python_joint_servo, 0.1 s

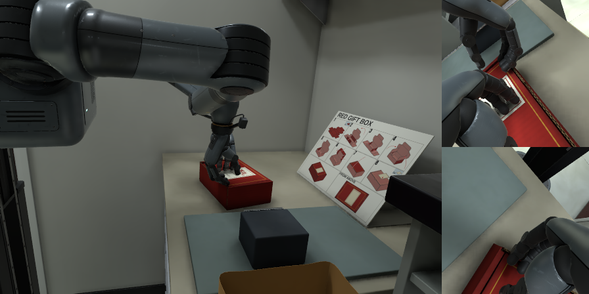R joints 83 33 -90 106 84 -70 -92, 493 46 960, 60 7 -80, -80 0 -60, 26, tips 17 26 124, 26 70 125, 6 68 125, -14 67 121. L joints 70 74 -94 93 -53 48 103, 497 193 955, 0 13 -99, -3 99 13, 77, tips 17 1 124, 28 -95 125, 6 -90 124, -17 -95 121. Torso joints 738. Base. Camera 209 -699 1275, 30 91 -27, 95 -30 5
right.servo_j([1.457, 0.576, -1.573, 1.853, 1.464, -1.216, -1.611])
right.gripper.move(0.026)
right.move_thumb(0.017, 0.026, 0.124)
right.move_index(0.026, 0.070, 0.125)
right.move_middle(0.006, 0.068, 0.125)
right.move_ring(-0.014, 0.067, 0.121)
left.servo_j([1.222, 1.295, -1.646, 1.619, -0.920, 0.836, 1.793])
left.gripper.move(0.077)
left.move_thumb(0.017, 0.001, 0.124)
left.move_index(0.028, -0.095, 0.125)
left.move_middle(0.006, -0.090, 0.124)
left.move_ring(-0.017, -0.095, 0.121)
torso.move(0.738)
base.move(0.000, 0.000, 0.000)

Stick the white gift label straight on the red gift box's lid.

right.servo_j([1.485, 0.642, -1.553, 1.949, 1.475, -1.252, -1.571])
right.gripper.move(0.073)
right.move_thumb(0.017, 0.012, 0.123)
right.move_index(0.029, 0.098, 0.122)
right.move_middle(0.006, 0.110, 0.123)
right.move_ring(-0.015, 0.079, 0.121)
left.servo_j([1.266, 1.335, -1.636, 1.639, -0.921, 0.892, 1.815])
left.gripper.move(0.081)
left.move_index(0.028, -0.093, 0.124)
left.move_middle(0.006, -0.098, 0.124)
